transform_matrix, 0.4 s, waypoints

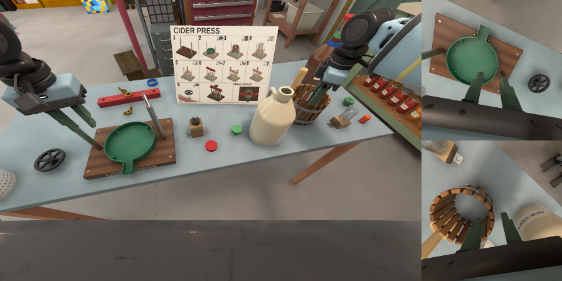R 616 -368 901, 0 0 -100, -88 47 0, 35. L 451 337 953, -1 1 -100, -35 94 1, 32. Base. Head 0 56. Camera 201 0 1249, 56 0 -83, 0 -100 0
right matrix: -0.467 -0.884 0.000 0.616 -0.884 0.467 -0.002 -0.368 0.002 -0.001 -1.000 0.901; gripper: 0.035
left matrix: -0.935 -0.354 -0.006 0.451 -0.354 0.935 0.007 0.337 0.003 0.009 -1.000 0.953; gripper: 0.032
base: 0.000 0.000 0.000
head: 0.001 0.979

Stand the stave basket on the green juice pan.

right matrix: -0.461 -0.887 0.000 0.618 -0.887 0.461 -0.002 -0.366 0.002 -0.001 -1.000 0.862
left matrix: -0.935 -0.354 -0.006 0.451 -0.354 0.935 0.007 0.337 0.003 0.009 -1.000 0.952
head: -0.001 0.979
